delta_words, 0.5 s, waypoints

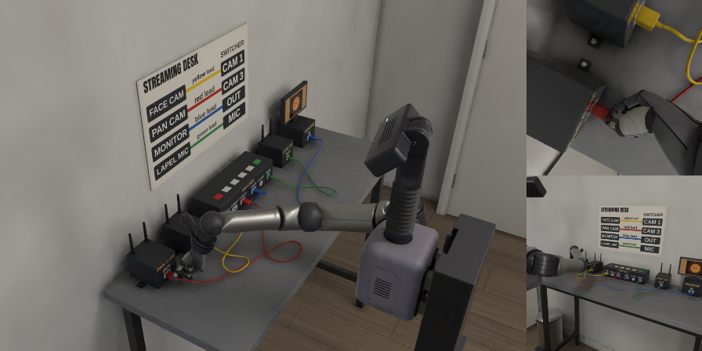R -246 1125 1150, -76 46 -45, 32 88 35, 0, tips 17 42 102, 16 57 106, 4 34 54, -8 32 49. Base. Camera 1164, 0 56 83, 100 0 0

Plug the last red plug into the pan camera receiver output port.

R right 2 down 2 tipaway 0t503501499i501494499m500500500r500500500 B500500500
